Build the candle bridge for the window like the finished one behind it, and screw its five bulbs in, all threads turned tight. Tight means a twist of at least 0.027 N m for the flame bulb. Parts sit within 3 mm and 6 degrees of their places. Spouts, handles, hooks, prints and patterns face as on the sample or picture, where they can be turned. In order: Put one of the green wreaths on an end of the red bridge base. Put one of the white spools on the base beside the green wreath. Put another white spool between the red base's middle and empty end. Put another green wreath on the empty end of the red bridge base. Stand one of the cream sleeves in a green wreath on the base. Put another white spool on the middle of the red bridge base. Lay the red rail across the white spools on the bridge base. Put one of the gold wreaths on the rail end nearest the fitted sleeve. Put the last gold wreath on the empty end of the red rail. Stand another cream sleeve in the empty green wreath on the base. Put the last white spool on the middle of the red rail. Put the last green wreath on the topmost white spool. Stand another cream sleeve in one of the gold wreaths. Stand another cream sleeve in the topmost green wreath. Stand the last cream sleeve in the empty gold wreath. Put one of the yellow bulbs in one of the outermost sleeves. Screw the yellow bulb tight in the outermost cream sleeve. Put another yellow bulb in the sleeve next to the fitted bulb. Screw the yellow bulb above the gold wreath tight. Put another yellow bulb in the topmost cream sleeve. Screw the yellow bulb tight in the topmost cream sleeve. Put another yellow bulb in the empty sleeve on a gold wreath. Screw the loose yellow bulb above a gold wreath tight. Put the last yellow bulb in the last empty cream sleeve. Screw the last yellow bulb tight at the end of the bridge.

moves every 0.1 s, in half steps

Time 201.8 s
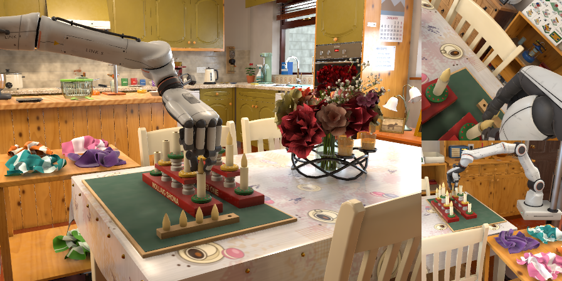C510 R495555490501600501575501434001t516549677i528579678m509564599r486559588l469558580e372478469

Rt510514496
hold
Rt502499499i499502499
Rt501496499i499505499
Rt500496499i501505499
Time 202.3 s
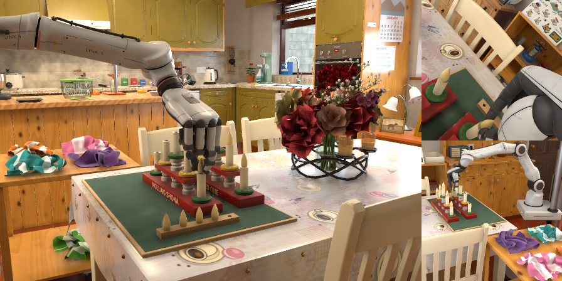C510 R495555490501600501575500434006t523546677i522583678m509564599r486559588l469558580e371478469

R498498499t494498500i505503500
Rt488502500i512499501
Rt485507500i514494501
Rt489508500i510492500
Rt498509500i502491499
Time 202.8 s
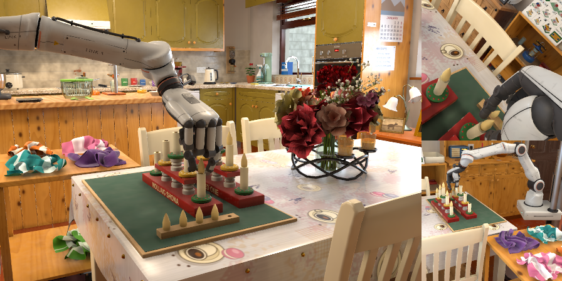C510 R495555490501600501575501434001t508549676i538580679m509564599r486559588l469558580e371478469

Rt507511499i496489497
Rt511513498i494487496
Rt511507499i495491497
R498498499
Rt511507498i495491496
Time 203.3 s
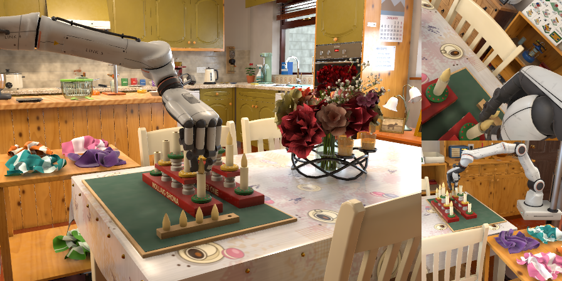C510 R495555490501600501575501434000t511554677i535576679m509564599r486559588l469558580e371478469

Rt511508497i494491496
Rt512510496
Rt512511496i495490495
Rt512513496i496489495
Ri496488495
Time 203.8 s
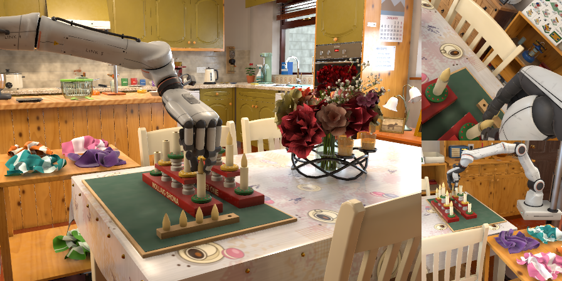C510 R495555490501600501575500434001t517549677i528580679m509564599r486559588l469558580e371478469

Rt509514496
Rt503499499i497501500
Rt502496499i499504500
Rt501496499i499505500
Rt497497500i503503500
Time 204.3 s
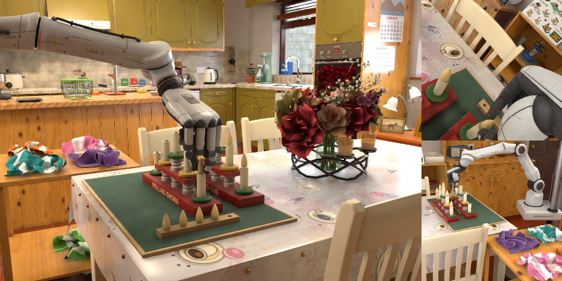C510 R495555490501600501575501434007t523545676i522584678m509564599r486559588l469558580e372478469

Rt490501500i510500500
Rt485505500i514496500
Rt486508500i512493500
Rt494508500i505492500
Rt503510499i498490498
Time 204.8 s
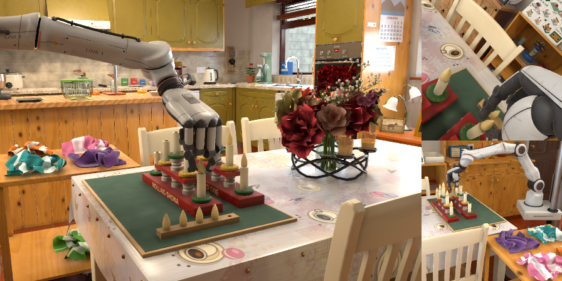C510 R495555490501600501575501434000t507551676i538579679m509564599r486559588l469558580e372478469

Rt510513498i494487496
Rt512508499i495490497
R498498499i496492497
Rt511507499i495492497
Rt511508498i495491496
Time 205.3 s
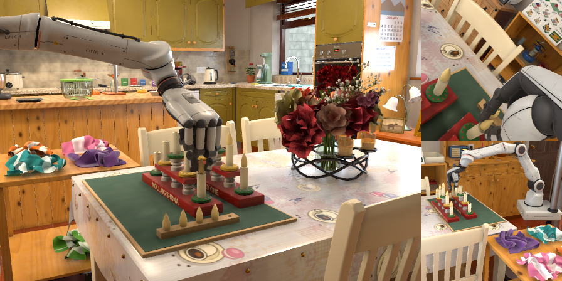C510 R495555490501600501575500434000t511553677i534576679m509564599r486559588l469558580e372478469

Rt512509497i495491495
Rt512510496i495490495
Rt512511496i495489495
R498498499t511513496i495488496
Rt510514496
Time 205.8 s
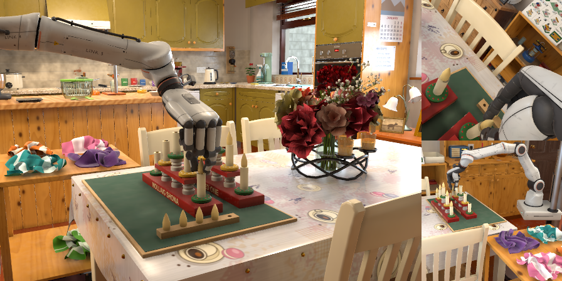C510 R495555490501600501575501434002t519549677i525580679m509564599r486559588l469558580e372478469

Rt504500500i497501500
Rt502498500i499503500
Rt501496499i499505499
Rt499497499i501503499
Rt493499499i507501500
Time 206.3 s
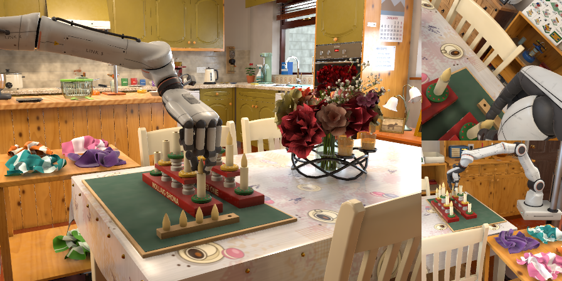C510 R495555490501600501575501434007t523545677i522584678m509564599r486559588l469558580e372479469

Rt487503500i513497501
Rt485507500i514494500
Rt491508500i509493499
Rt500509500i501491499
Rt508511499i495488498
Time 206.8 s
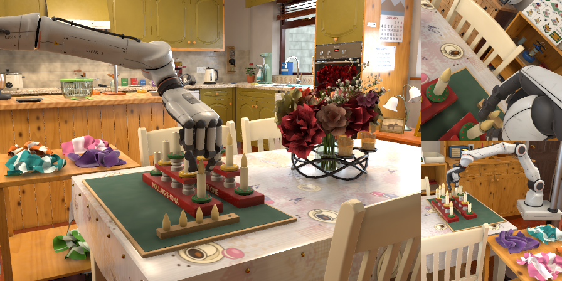C510 R495555490501600502575501434000t507553676i538577678m509564599r486559588l469558580e372478469

Rt510512498i493487496
Rt511507499i495491497
Rt511507499i495492497
Rt512507498i495492496
Rt512508497
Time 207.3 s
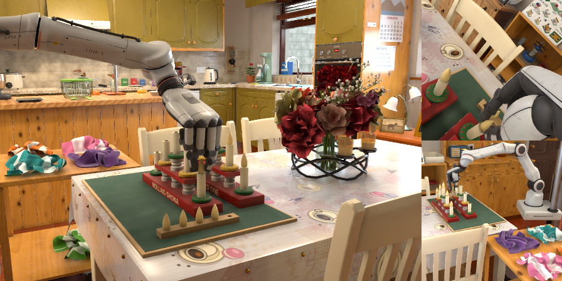C510 R495555490501600502575500434000t512552677i533577679m509564599r486559588l469558580e372478469

Rt512510496i495490495
Rt511511496i495489495
Rt511513496i495488495
Rt510514496
Ri499487496
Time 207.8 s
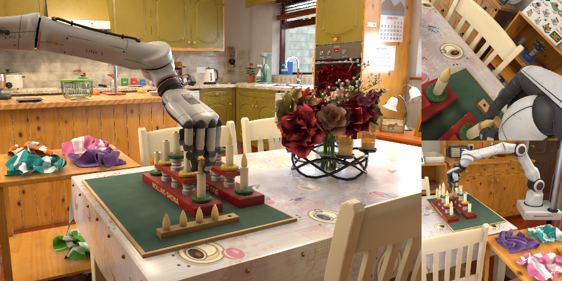C510 R495555490501600501575501434003t521548677i524580678m509564599r486559588l469558580e371478469

Rt503499499i498502500
Rt502496499i499505500
R500498500t500496500
Rt495498500i504503500
Rt488501500i510499500
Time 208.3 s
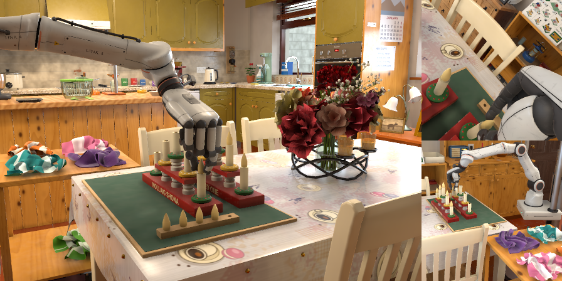C510 R495555490501600501575501434009t522544677i524585678m509564599r486559588l469558580e372479469

Rt485506500i514495500
Rt488508500i512493500
Rt496509499i504492499
Rt505511499i497489498
Rt510512498i493487496
